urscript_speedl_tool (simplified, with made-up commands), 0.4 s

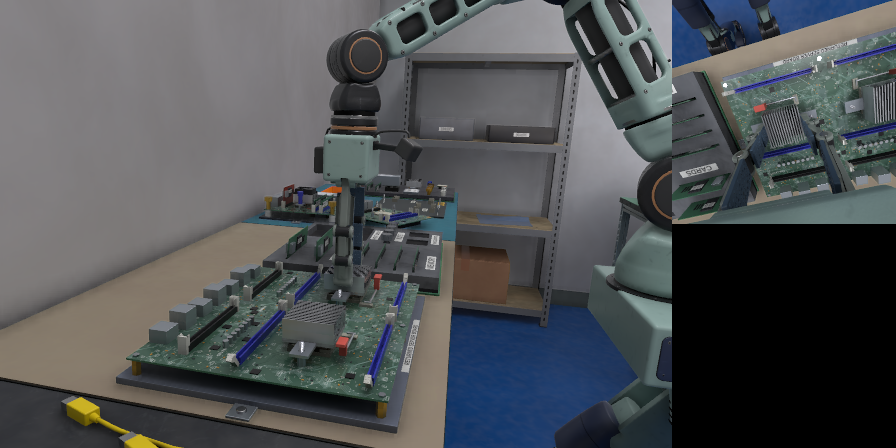R 25 203 683, 0 100 0, -24 0 -97, 56. Base. Camera 252, 1 21 98, 100 -3 0

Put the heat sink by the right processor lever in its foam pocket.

speedl(in_tool([-0.001, 0.000, -0.015, 0.00, 0.00, 0.00]), a=5)
rq_move(169)
set_base([0.000, 0.000, 0.000])
